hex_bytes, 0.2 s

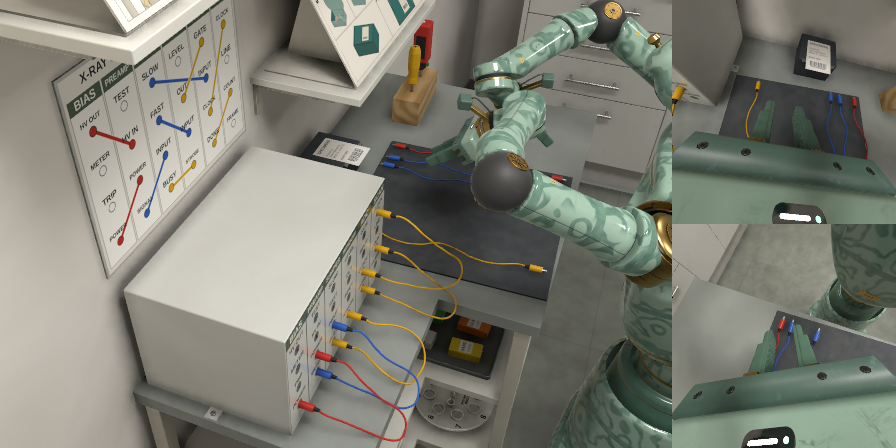R 460 904 1368, 66 74 11, 18 -1 -98, 26. L 203 863 1235, -71 64 29, 39 1 92, 26. Base. Camera 1891, 0 65 76, 100 0 0

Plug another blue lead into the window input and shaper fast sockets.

6E88D18E361A90A9D7C42800800800800800800C2B800800800
